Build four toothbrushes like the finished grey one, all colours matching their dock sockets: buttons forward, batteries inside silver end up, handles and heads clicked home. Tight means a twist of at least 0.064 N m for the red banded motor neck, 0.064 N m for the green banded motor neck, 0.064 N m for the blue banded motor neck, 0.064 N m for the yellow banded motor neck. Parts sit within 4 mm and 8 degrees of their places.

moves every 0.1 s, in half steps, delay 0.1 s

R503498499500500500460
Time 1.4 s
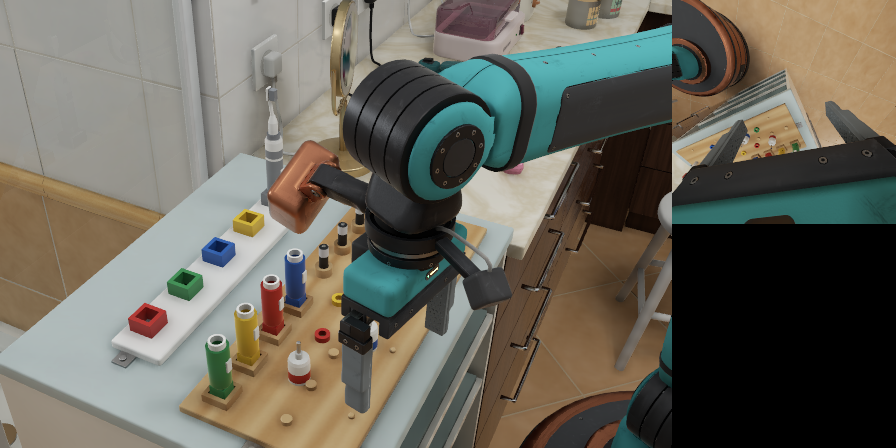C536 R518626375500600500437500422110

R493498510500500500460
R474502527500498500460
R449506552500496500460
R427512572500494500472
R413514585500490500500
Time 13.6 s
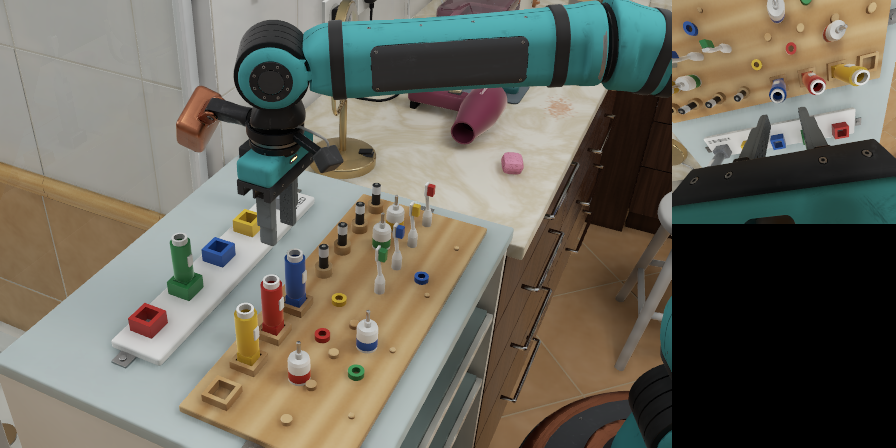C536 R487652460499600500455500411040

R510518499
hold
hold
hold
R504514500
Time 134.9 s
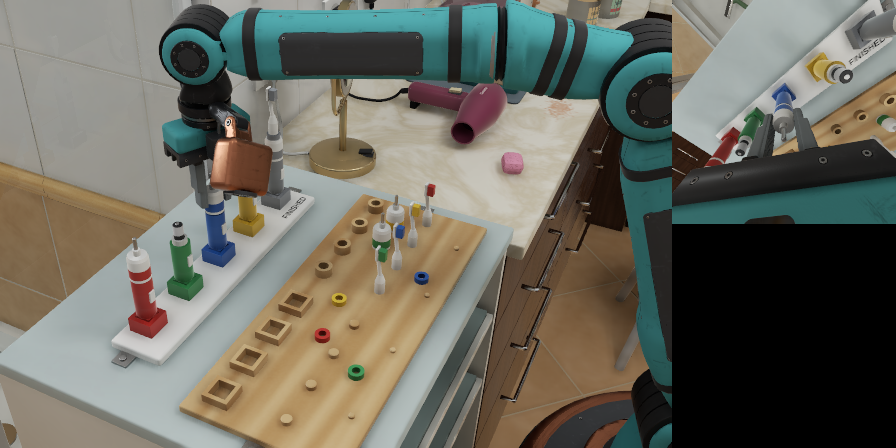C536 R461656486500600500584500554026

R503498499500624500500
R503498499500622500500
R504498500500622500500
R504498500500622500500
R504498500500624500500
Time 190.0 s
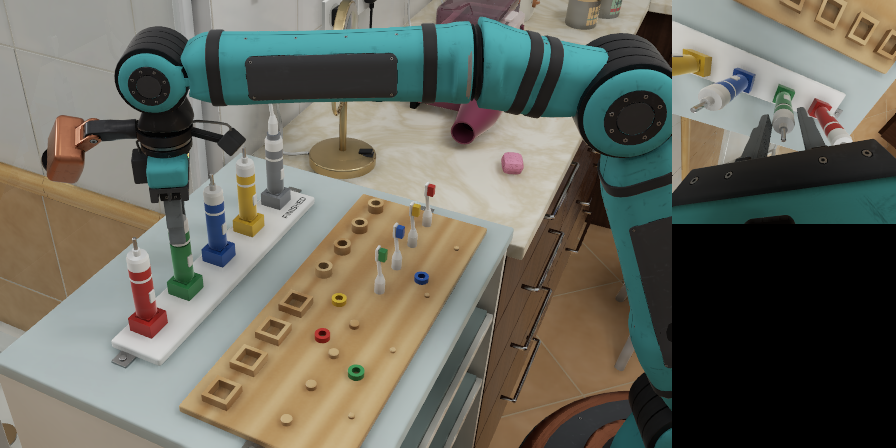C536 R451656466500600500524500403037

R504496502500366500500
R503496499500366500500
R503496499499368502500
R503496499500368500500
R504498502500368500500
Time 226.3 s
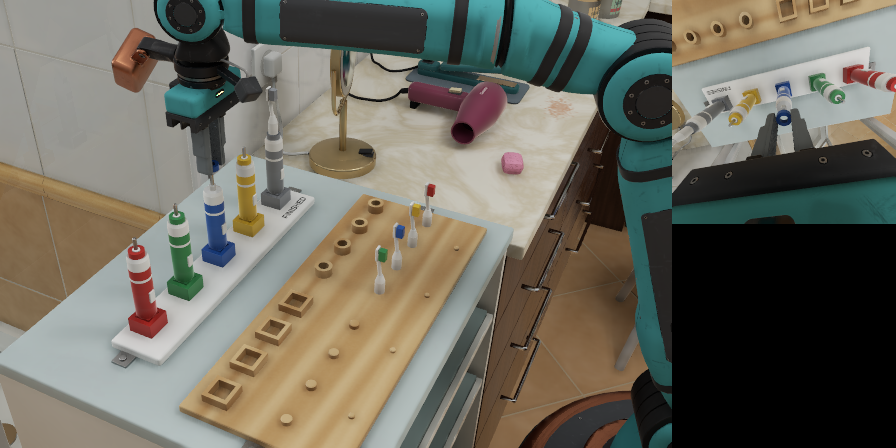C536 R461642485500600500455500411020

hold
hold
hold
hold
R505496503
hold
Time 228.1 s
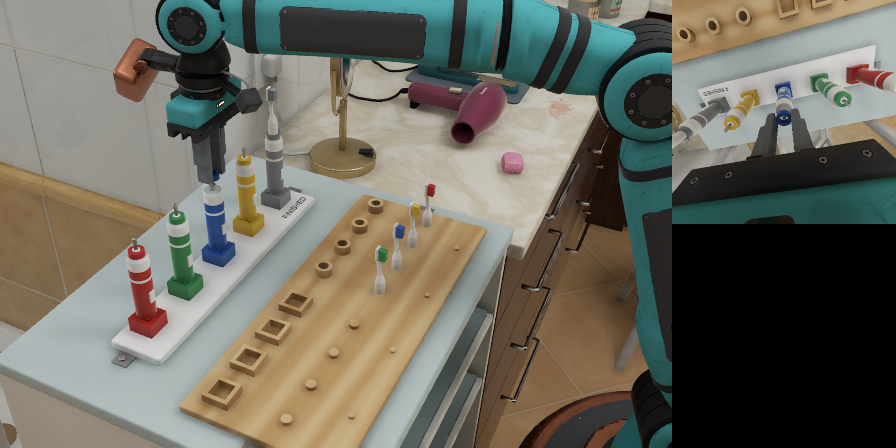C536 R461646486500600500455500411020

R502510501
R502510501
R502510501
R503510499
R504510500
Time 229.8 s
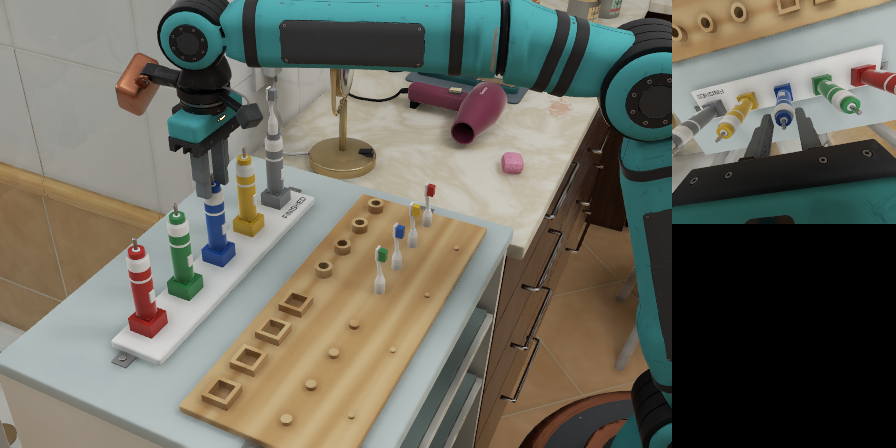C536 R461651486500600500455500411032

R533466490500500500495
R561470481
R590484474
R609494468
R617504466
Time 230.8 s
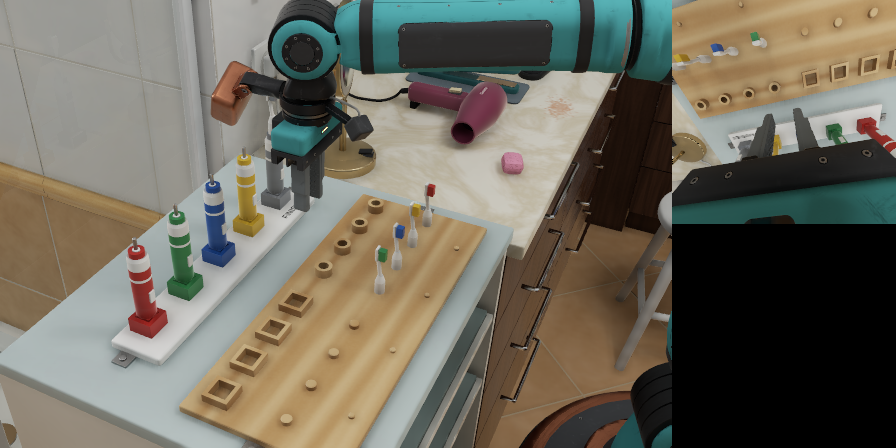C536 R497650474500600500455500411027

R609530466
R600534470
R578538479
R548536487
R522528494
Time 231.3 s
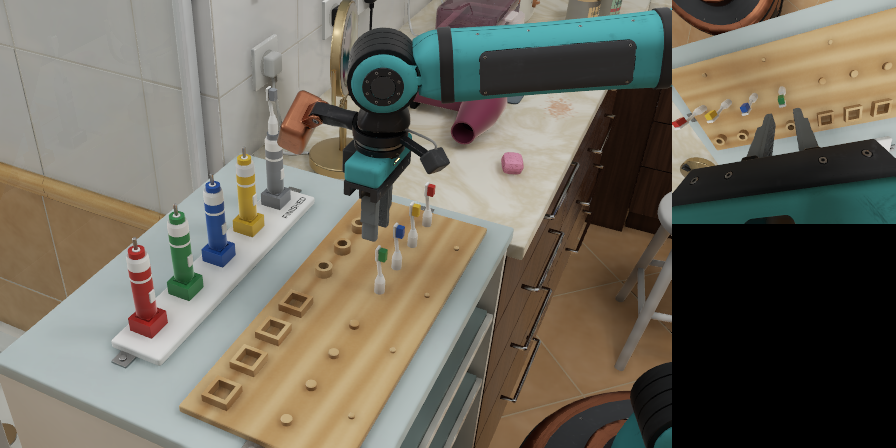C536 R519658468500600500455500411027

hold
hold
hold
R503518499
R503544499
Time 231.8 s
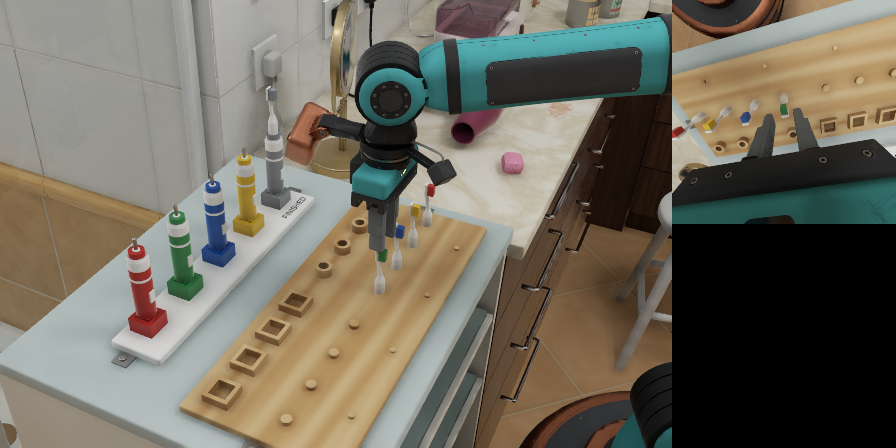C536 R520660468500600500455500411027

R503572499
R503584499
R503580499
R503564499
R503540499
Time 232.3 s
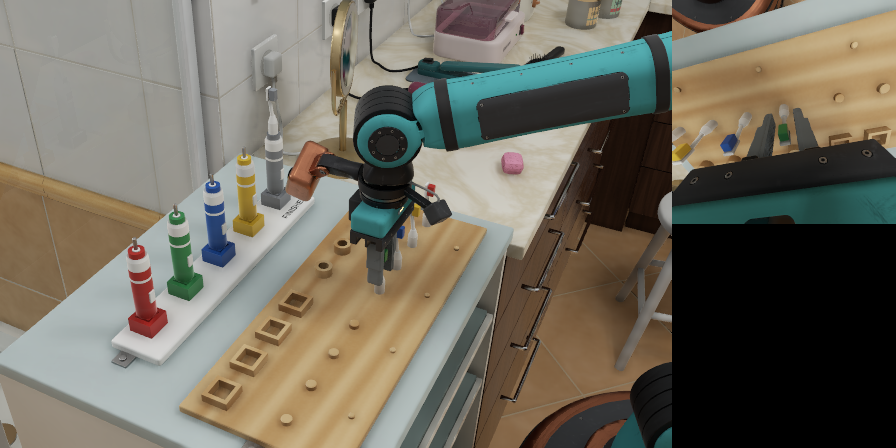C536 R520677468500600500455500411027

R503522499
hold
hold
R500498500
R500498500502500501473
hold
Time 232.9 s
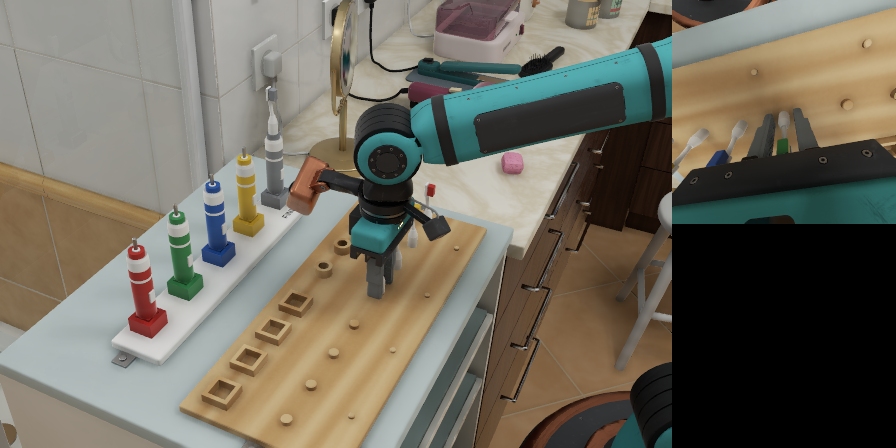C536 R520681467500600500455500411027

hold
hold
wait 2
R500476500
R495454502
R469432499
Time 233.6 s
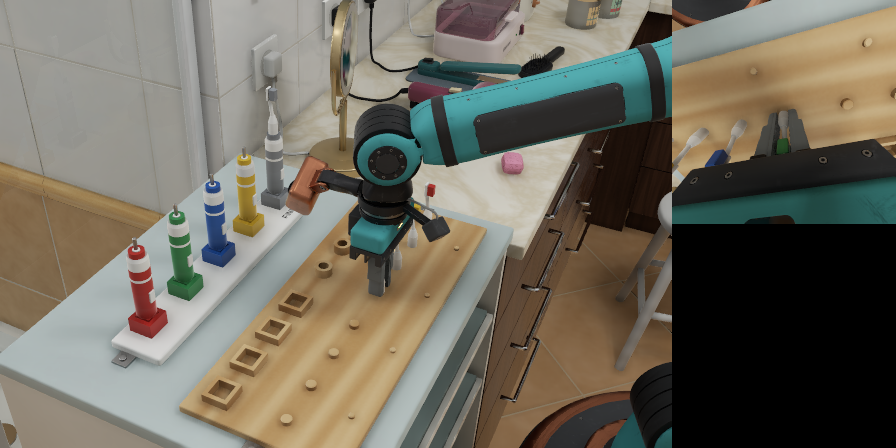C536 R520681467500600500455500411014

R439426499
R412424498
R400428500
R393428501
R391432500
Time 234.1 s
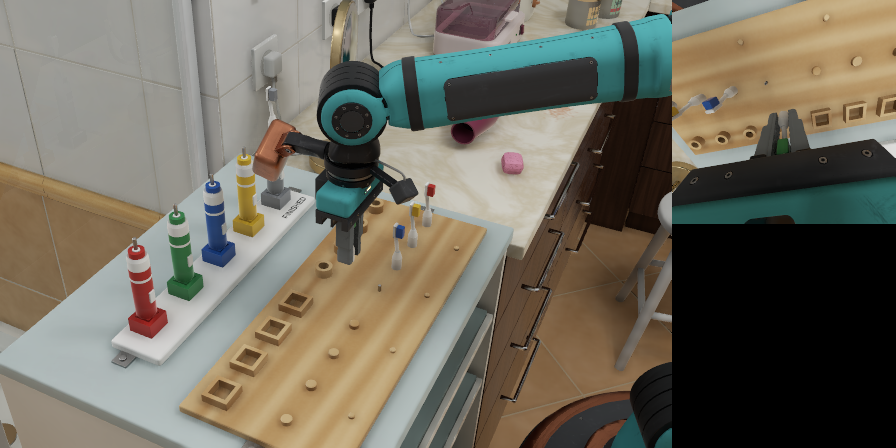C536 R506665467500600500455500411014

R386434500
R386436500
R386436500
R386438500
R384442500
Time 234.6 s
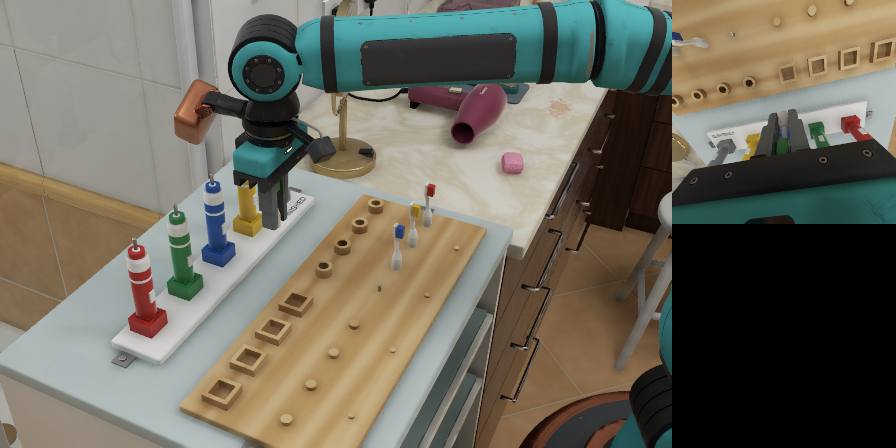C536 R481651467500600500455501411014

R384448500
R391458500
R407470499
R435492499
R463508500
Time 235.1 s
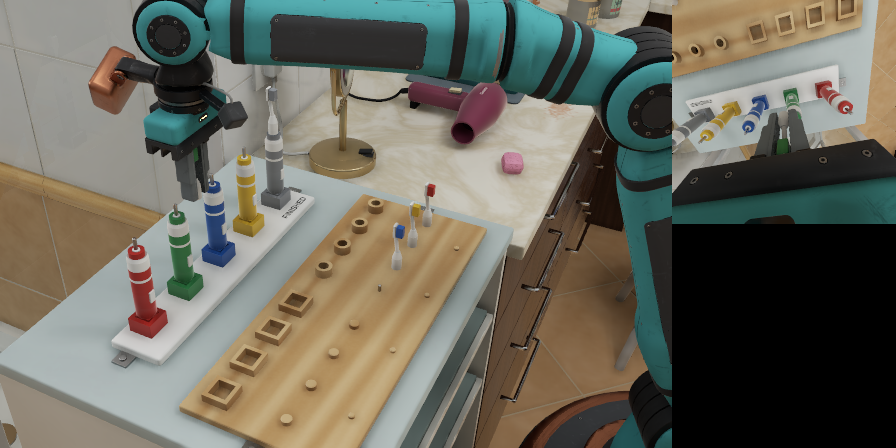C536 R456641467500600500455501411014

R487512500
hold
hold
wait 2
R502502501
R502506501
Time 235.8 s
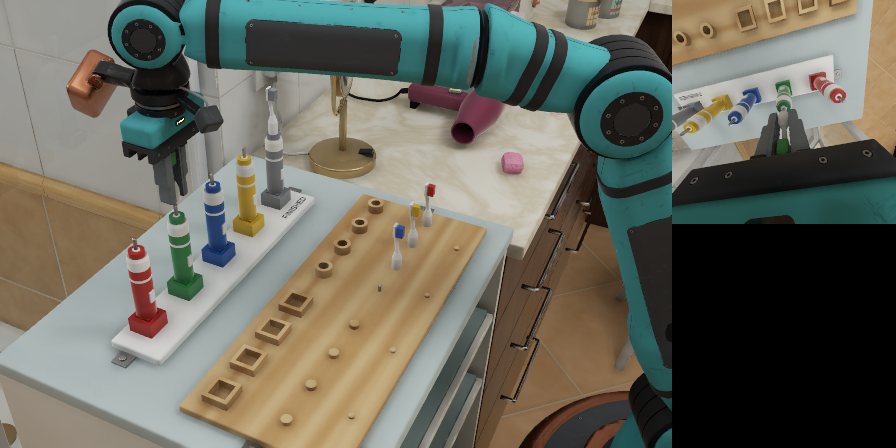C536 R451642466500600500455500411014

R502510501
R502510501
R504508502
R504508500
R504510500
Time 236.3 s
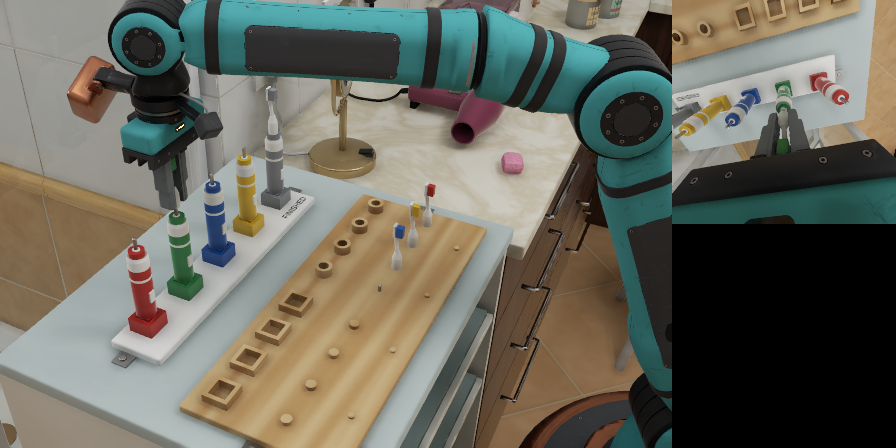C536 R451645467500600500455500411014

R503512499
R502514501
R502514501
R502512501
R503516499
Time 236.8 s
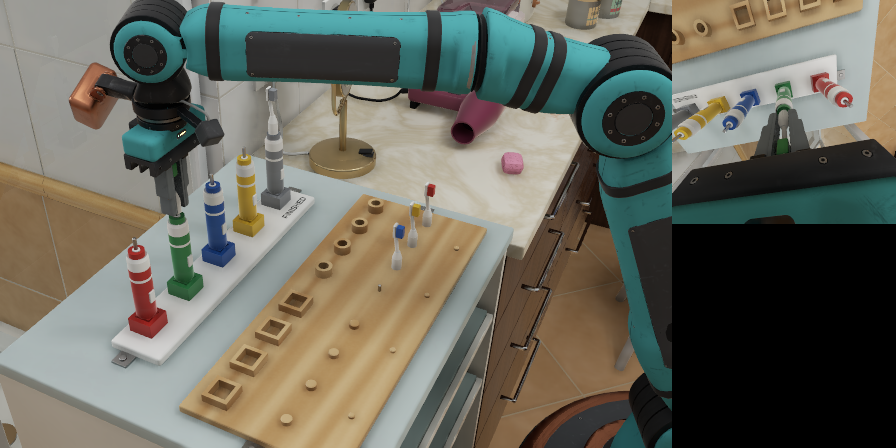C536 R451647467500600500455500411014

R503518499
R502520501
R503496499
hold
hold
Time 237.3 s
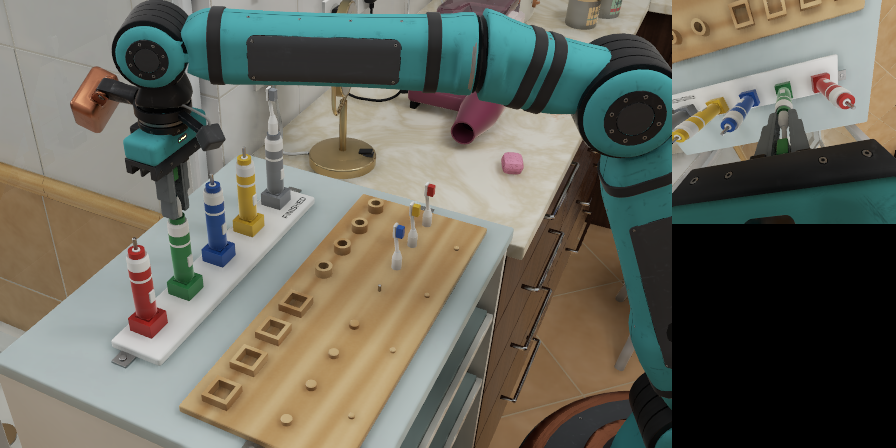C536 R451648467500600500455500411014

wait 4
R502496501
R502494501
hold
hold
R503494499499500502513
hold
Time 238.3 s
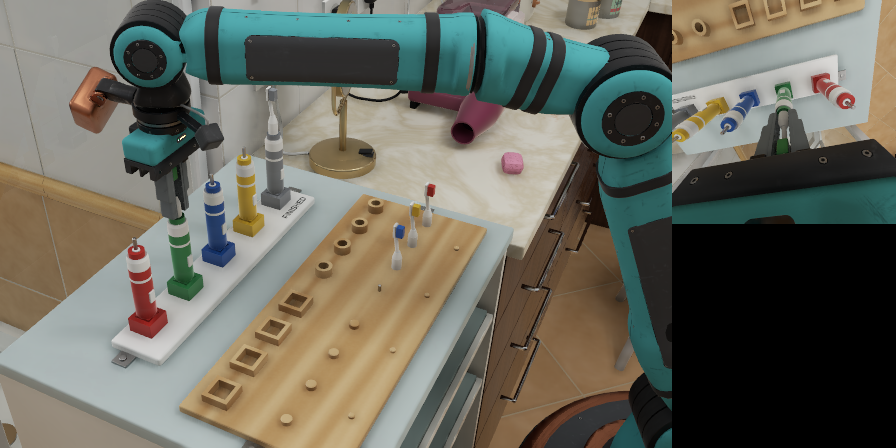C536 R451648467500600500455500411014

hold
R504498502500500500500
hold
hold
R503484499
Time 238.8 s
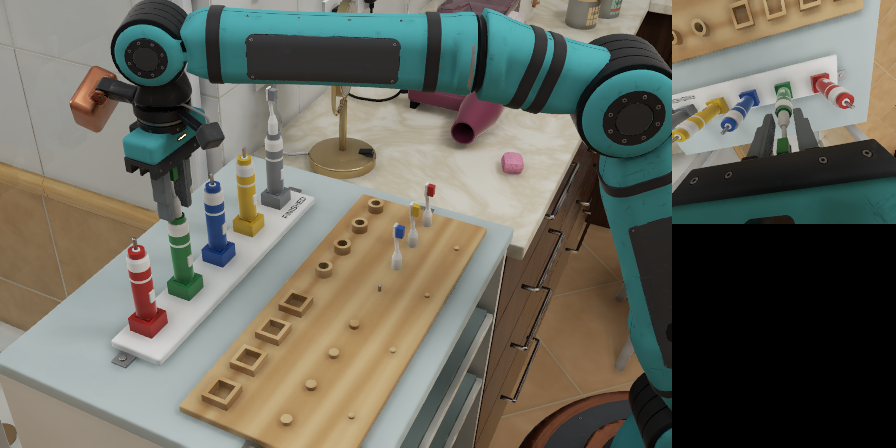C536 R451648467500600500455500411027

R503464499
R503434499
R504406502
R504396502
R506402501
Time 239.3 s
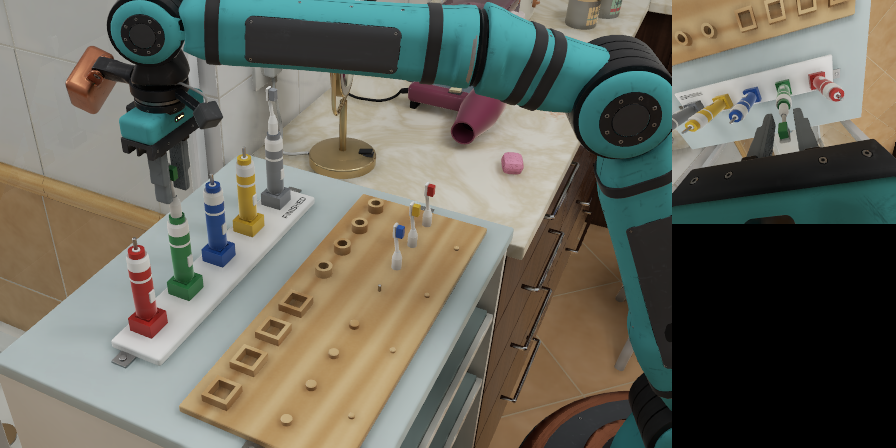C536 R451639467500600500455500411027

R521430503
R548462508
R578494515
R603514520
R616528522
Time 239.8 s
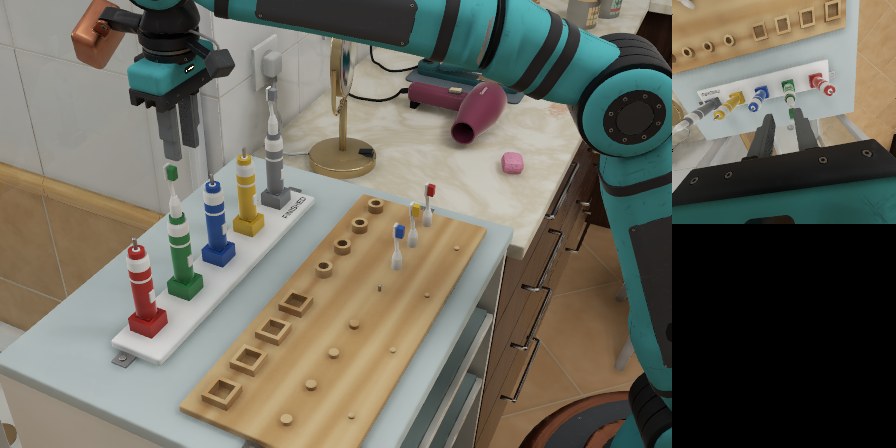C536 R457626468500600500455500411027

R620536522
R618542521
R617544520
R616546522
R617546523
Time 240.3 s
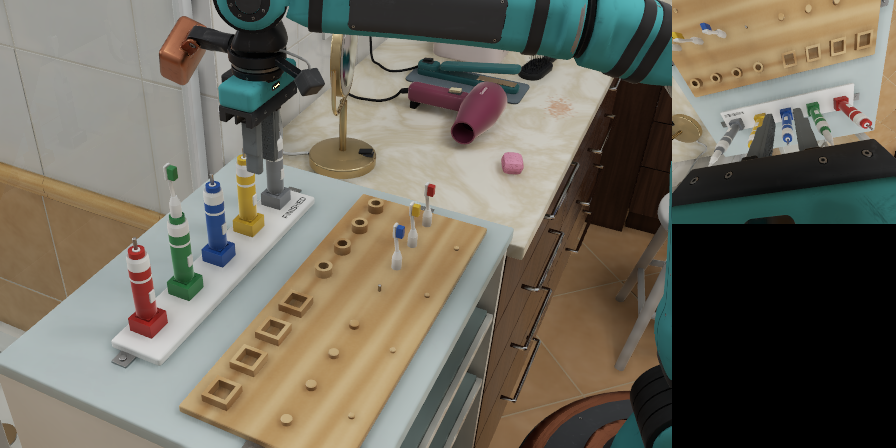C536 R483634473500600500455500411027

R617548523
R617550520
R614552521
R612554520
R606556519
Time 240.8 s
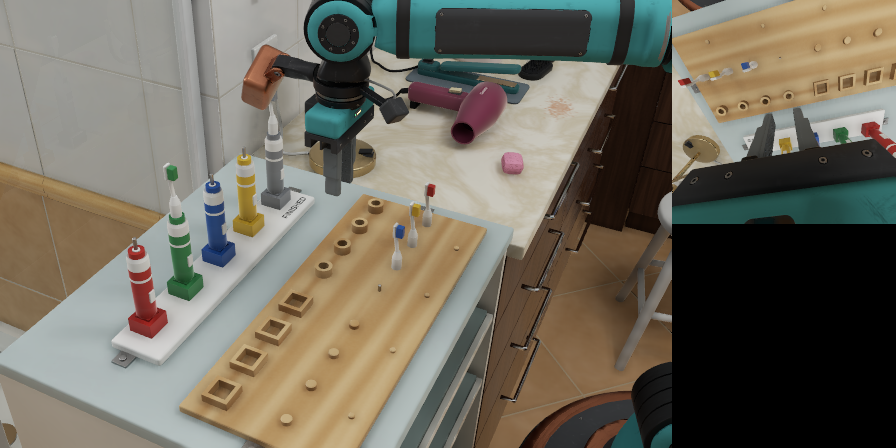C536 R508646478500600500455500411027

R595558518
R575554513
R546546507
R523530504
hold
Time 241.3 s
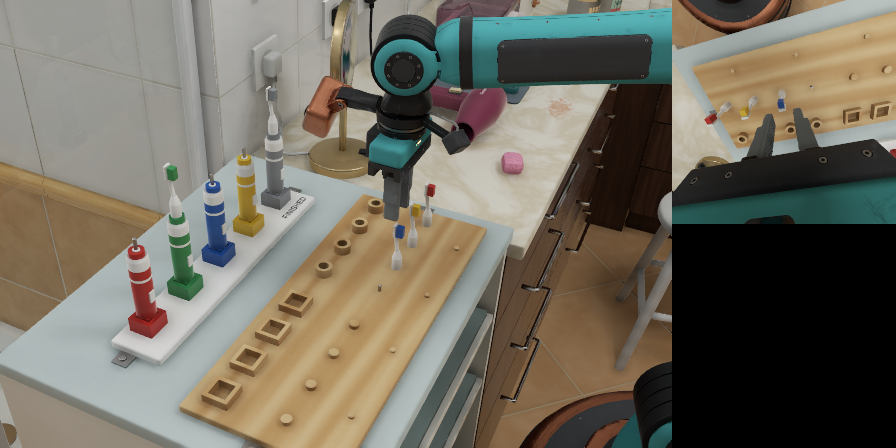C536 R527658481500600500455500411027

R503504499
hold
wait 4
R500498500
hold
hold
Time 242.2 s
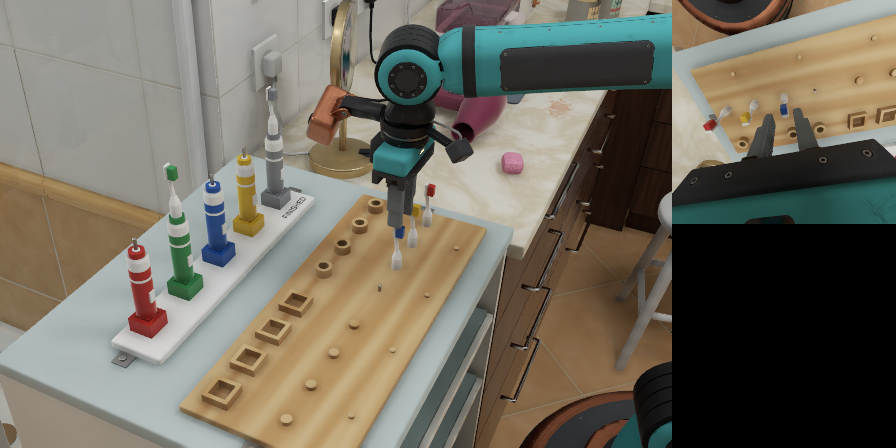C536 R527661481500600500455500411027

R503498499
hold
R503502499
R503520499
R503542499
R503568499
R503584499
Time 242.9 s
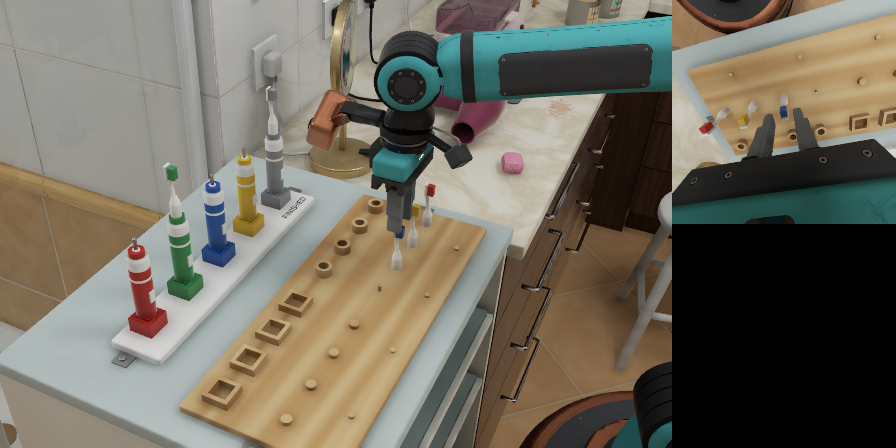C536 R527664481500600500455500411027

R503580499
R503566499
R503540499
R503522499
R503508499
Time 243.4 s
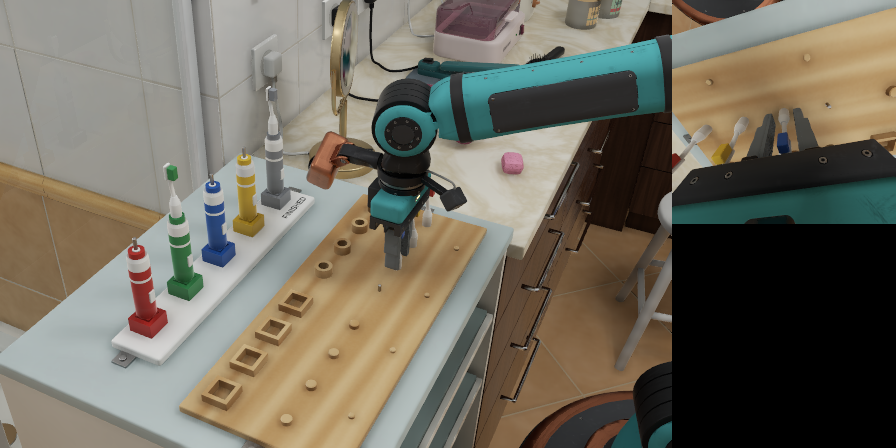C536 R527680481500600500455500411027

hold
hold
R501496498500500500473
hold
hold
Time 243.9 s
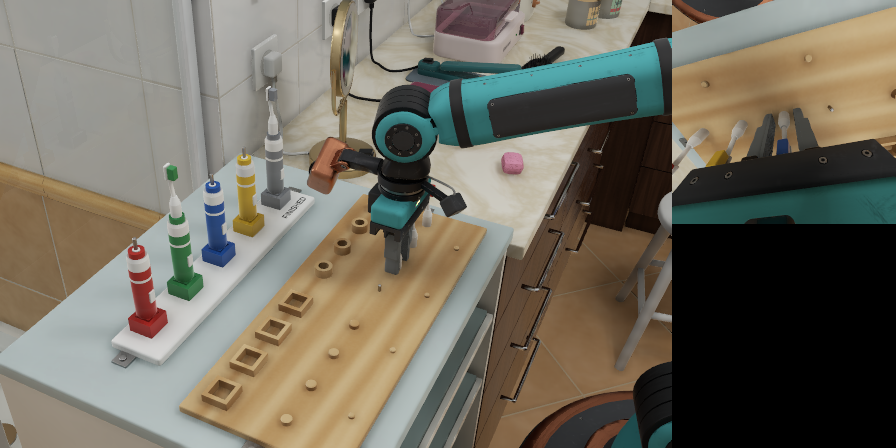C536 R527681481500600500455500411023

R502498501
hold
hold
R500478500
R496456500
R471434503
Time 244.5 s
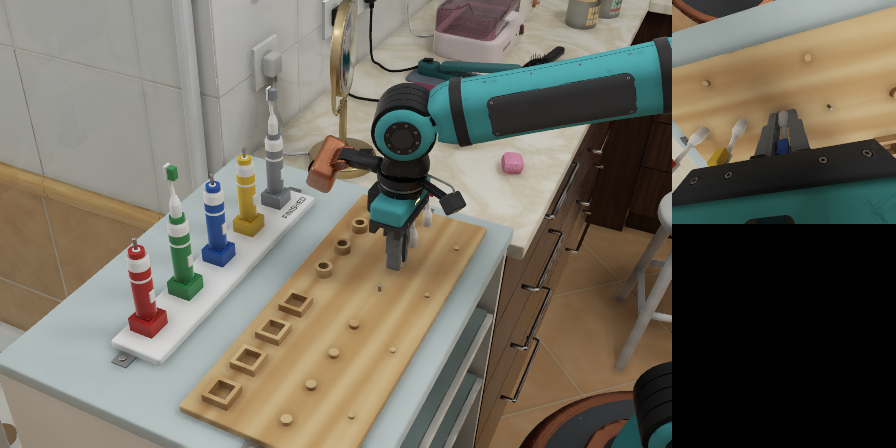C536 R527679481500600500455500411014

R441426504
R415424506
R403426506
R396428507
R394430506
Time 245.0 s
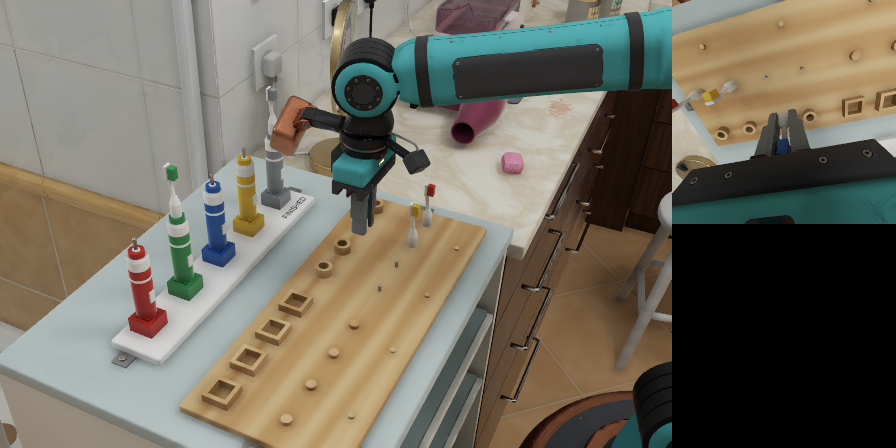C536 R512664482500600500455500411014

R391434507
R391436507
R389438508
R389438508
R386442509
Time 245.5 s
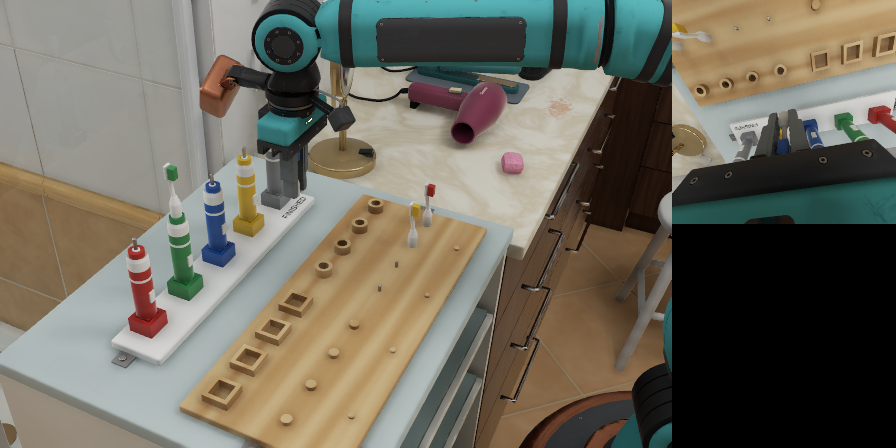C536 R487649484500600500455500411014

R389446508
R396458507
R412470507
R440492506
R466508504
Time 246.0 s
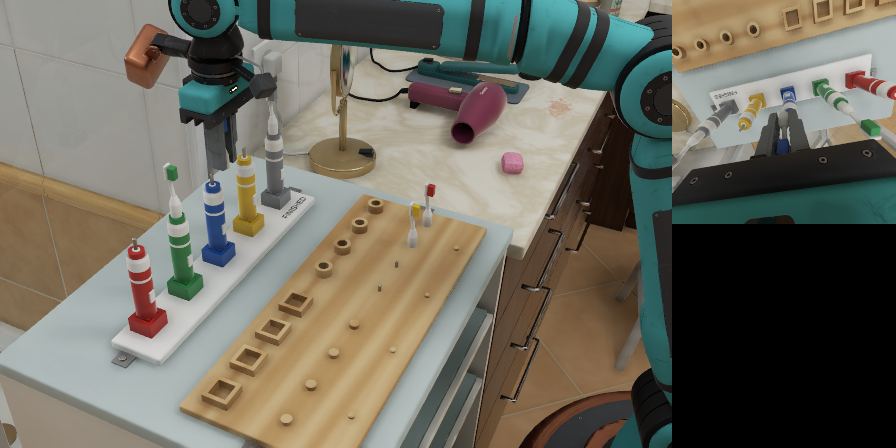C536 R464640485500600500455500411014

R487512502
R497506501
hold
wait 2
R503502499
R503506499
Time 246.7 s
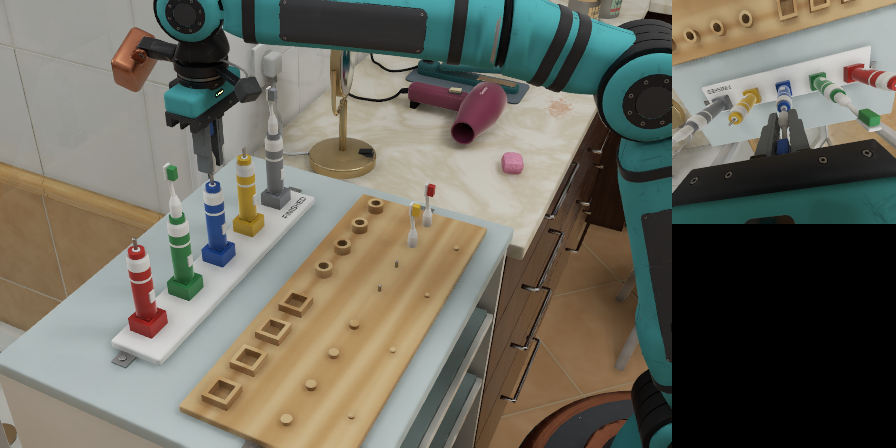C536 R461642486500600500455500411014

R503510499
R504510500
R504510502
R504510502
R503510499
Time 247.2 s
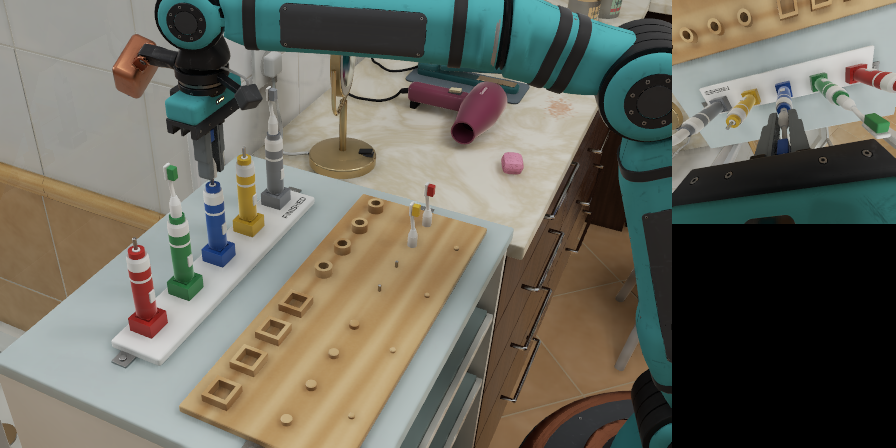C536 R461645486500600500455500411014

R503512499
R503514499
R503512499
R503512499
R503516499
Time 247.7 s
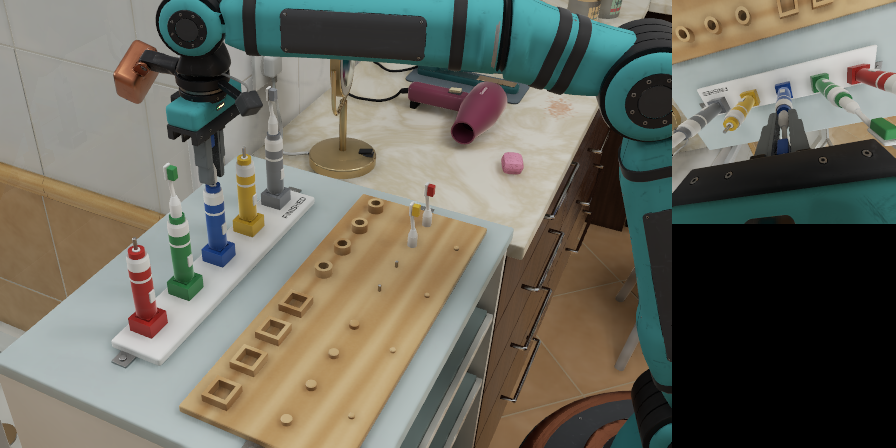C536 R461647486500600500455500411014

R503518499
R503520499
R503498499500500500500
hold
hold
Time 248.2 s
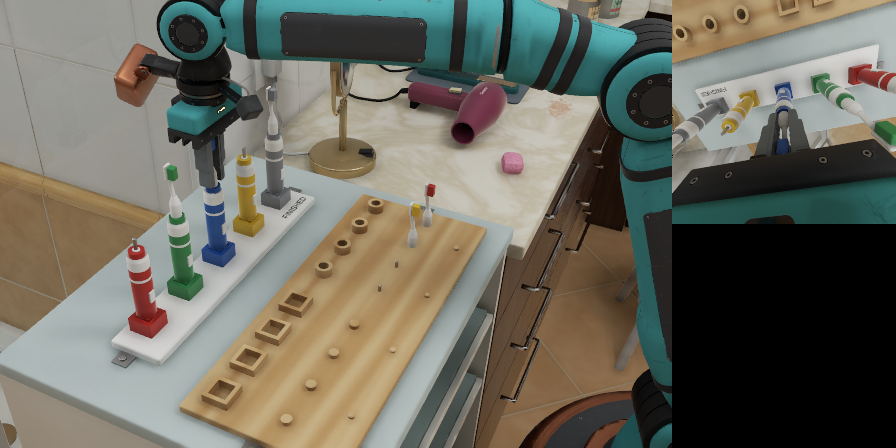C536 R461648486500600500455500411014

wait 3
R503496499
R503494499
hold
hold
R504494500497500501513
hold
R504496502
R502498501500500500500
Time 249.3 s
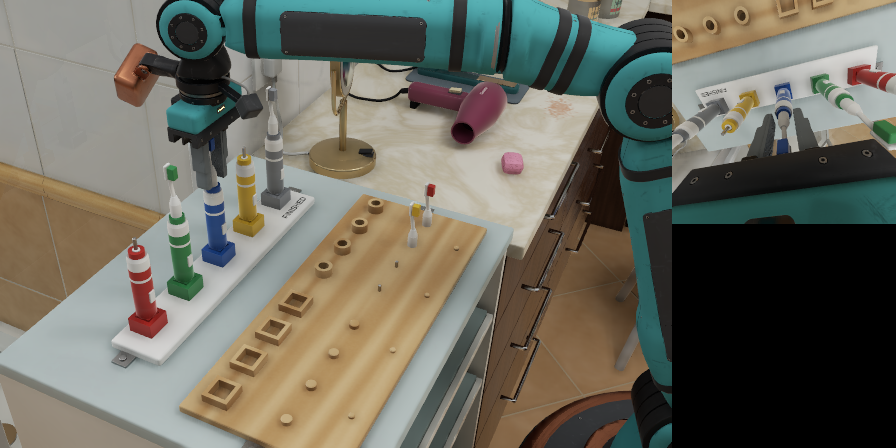C536 R461648485500600499455499411027

hold
hold
R503482499
R504460500
R504428500
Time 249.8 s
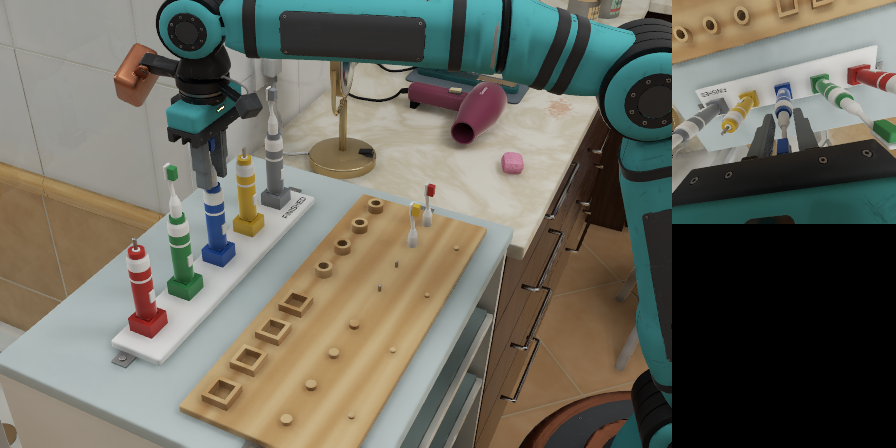C536 R461647485500600500455500411027

R504402502
R506392501
R511406501
R532436504
R561474508
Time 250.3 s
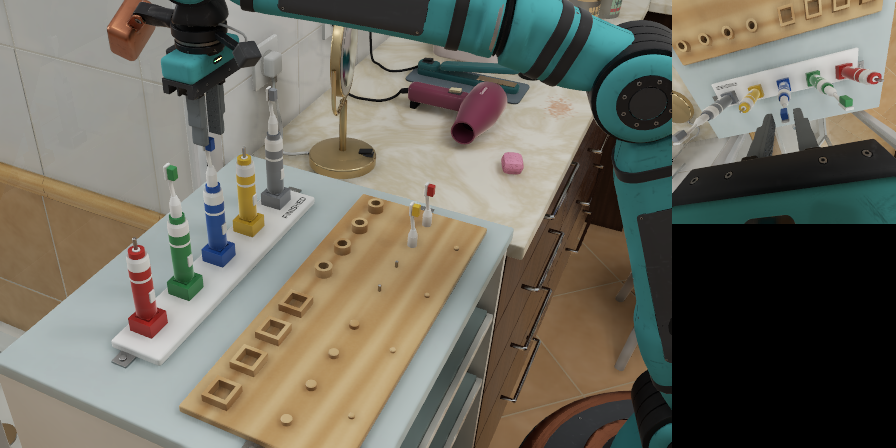C536 R461629486500600500455500411027

R595504513
R616526513
R625538513
R627546514
R626548516
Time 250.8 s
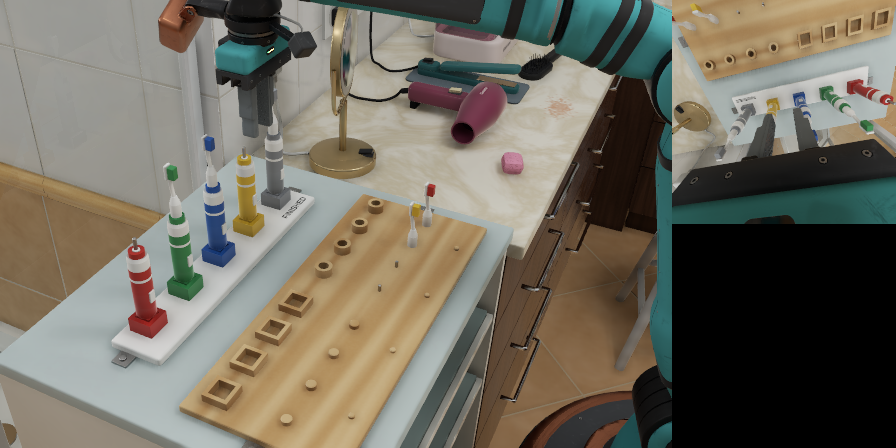C536 R480629488500600499455499411027

R626550516
R624552515
R623554517
R621558516
R619560515
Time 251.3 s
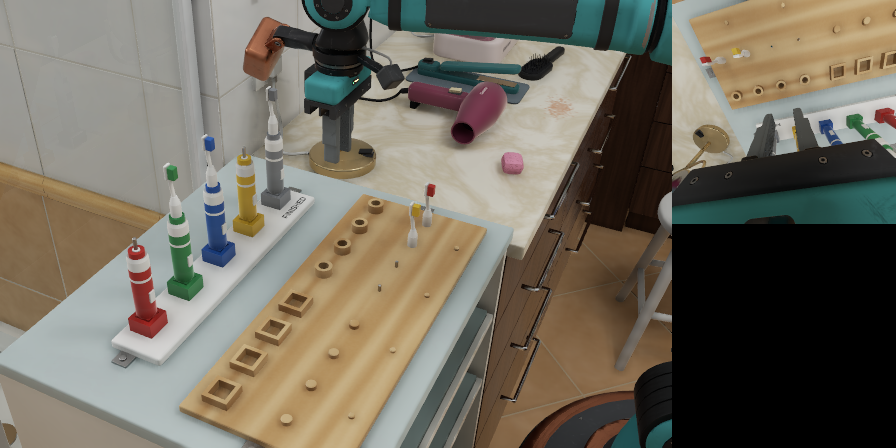C536 R507641492500600499455499411027

R616562513
R605562512
R583558511
R552550505
R524536502
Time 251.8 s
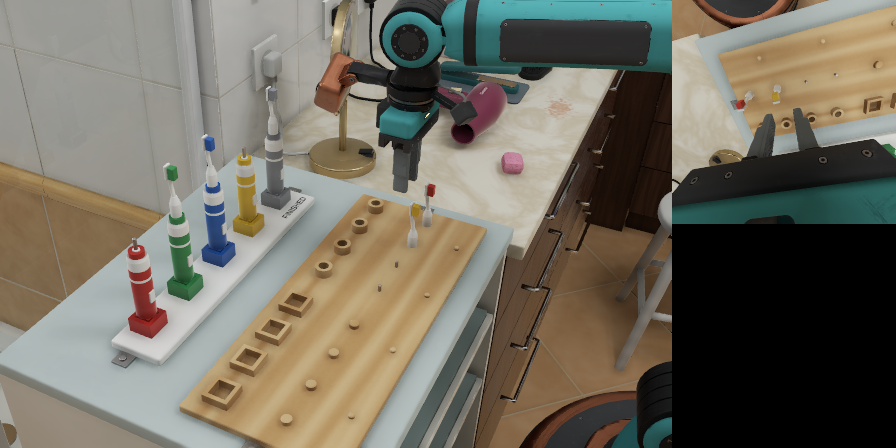C536 R531656495500600499455499411027

R509518500
hold
R503498499
hold
hold
R501520498
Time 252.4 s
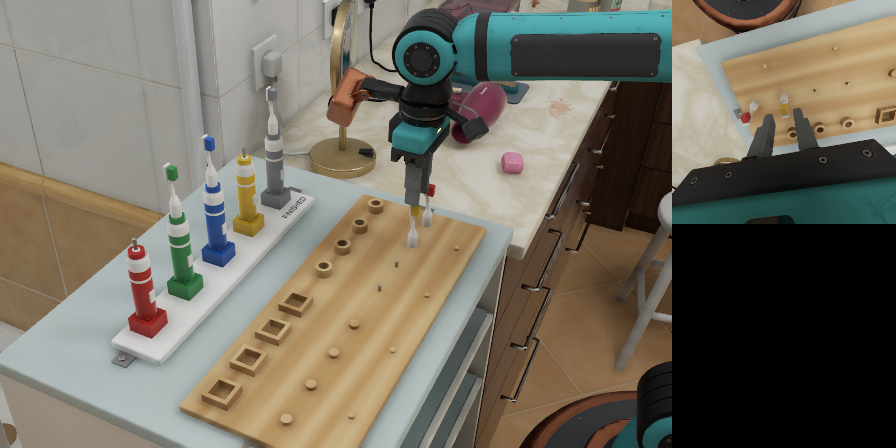C536 R534660495500600499455500411027

R501544498
R501572498
R501584498
R501580498
R501566498
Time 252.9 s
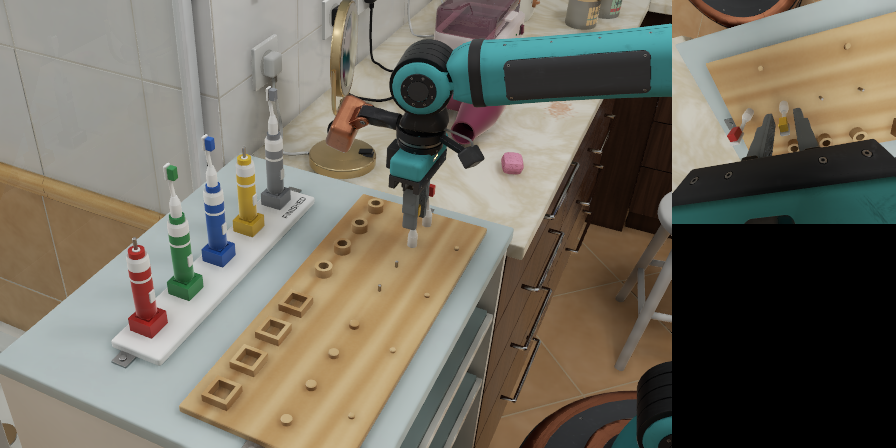C536 R534673495500600499455500411027

R501540498
R503522499
R503508499
hold
hold
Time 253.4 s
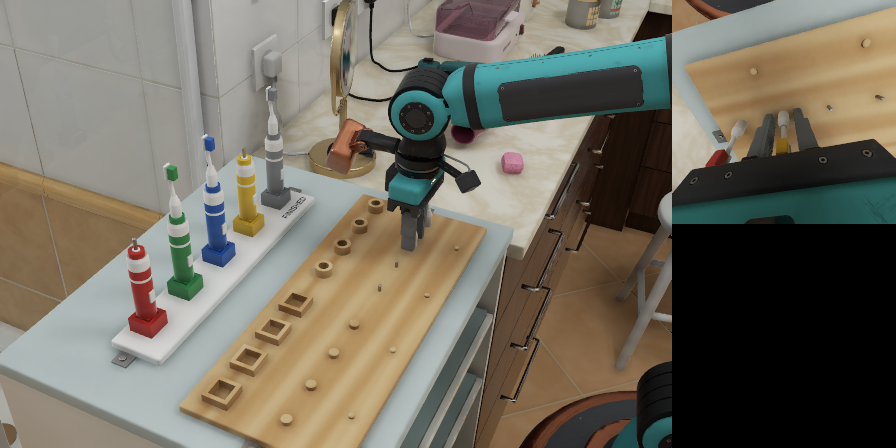C536 R534681495500600499455500411027

R500498500500500500473
hold
hold
R503498499
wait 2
R503478499
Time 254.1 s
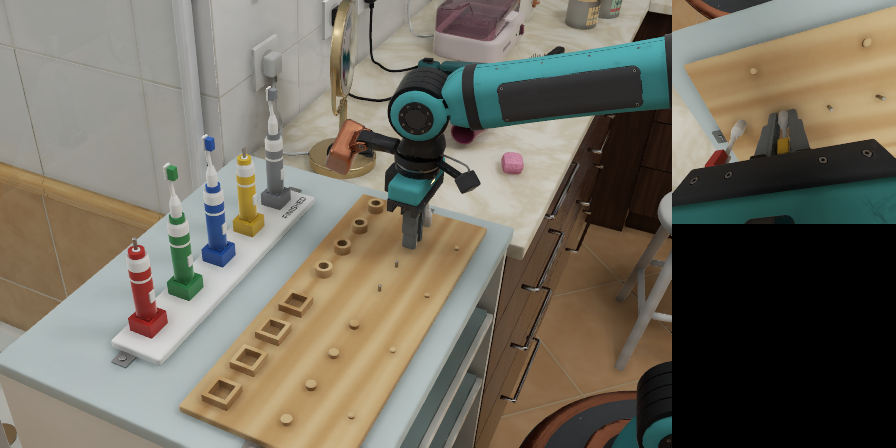C536 R534681495500600499455500411014

R501454498
R497420501
R490398501
R475386504
R460386506
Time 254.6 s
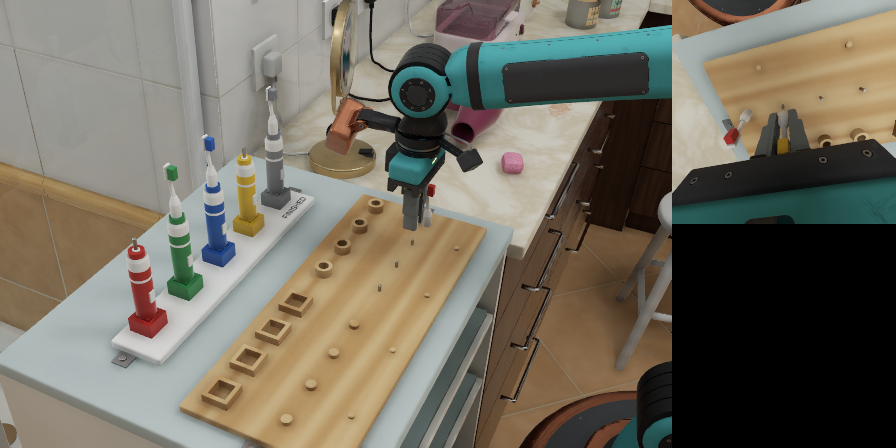C536 R533670495500600500455499411014

R441394509
R425406512
R410420515
R400432516
R391444516
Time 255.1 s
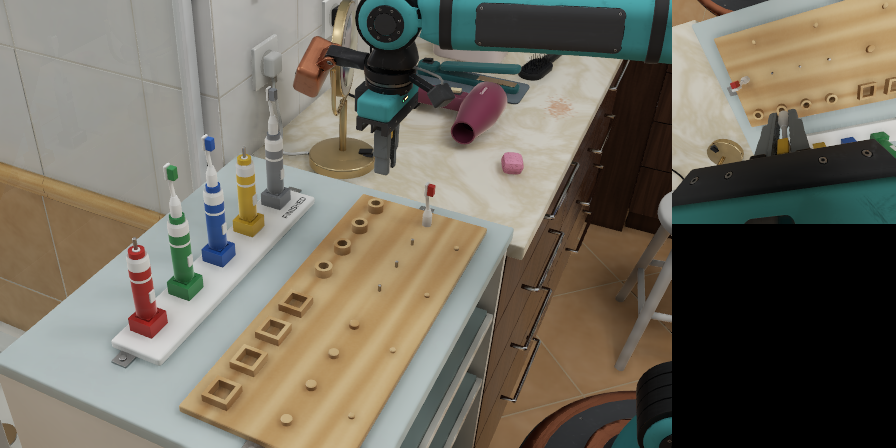C536 R520647497500600500455500411014

R387454516
R383466518
R380474519
R380484519
R380494519
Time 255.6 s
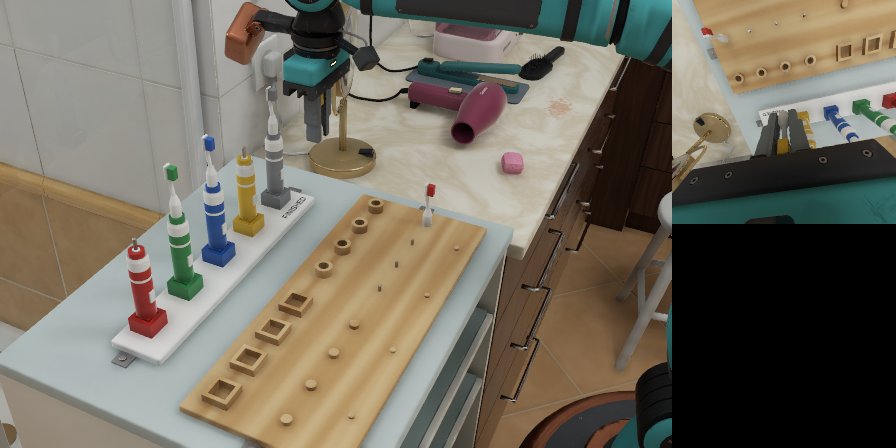C536 R495638501500600500455500411014

R390506518
R406516515
R438524509
R469526506
R492516502
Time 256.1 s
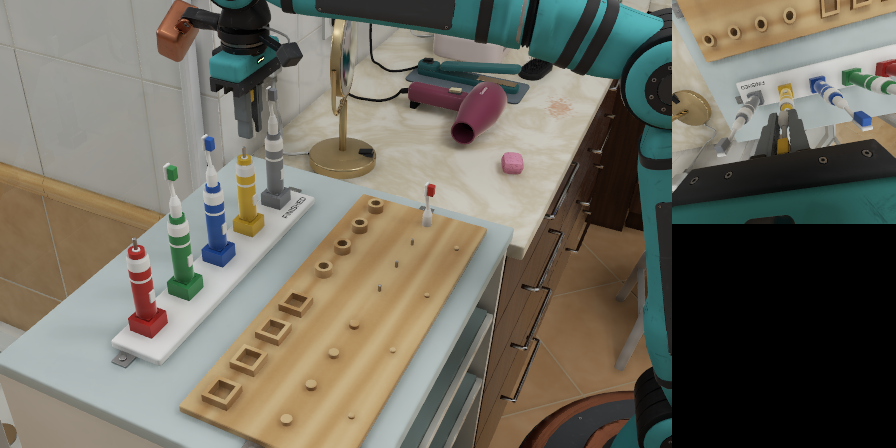C536 R472639504501600499455500411014

hold
hold
hold
R502502501
R502506501
R502508501
